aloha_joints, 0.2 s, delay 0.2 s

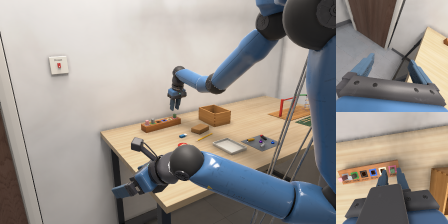R joints 48 42 56 1 -83 -5, 514 -695 101, 18 -17 -97, -68 -73 0, 27. L joints -1 -21 129 25 -56 159, 465 131 143, 76 -36 -54, -36 -93 12, 94. Torso joints 651. Base. Camera 224 672 530, 22 -92 -31, -97 -23 -2
[-0.017, -0.373, 2.252, 0.436, -0.974, 2.781, 1.00, 0.842, 0.736, 0.973, 0.020, -1.456, -0.092, 0.29, 0.651, 0.000, 0.000, 0.000]

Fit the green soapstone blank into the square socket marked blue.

[-0.017, -0.373, 2.251, 0.437, -0.973, 2.780, 1.00, 0.840, 0.740, 0.846, 0.019, -1.332, -0.091, 0.29, 0.651, 0.000, 0.000, 0.000]
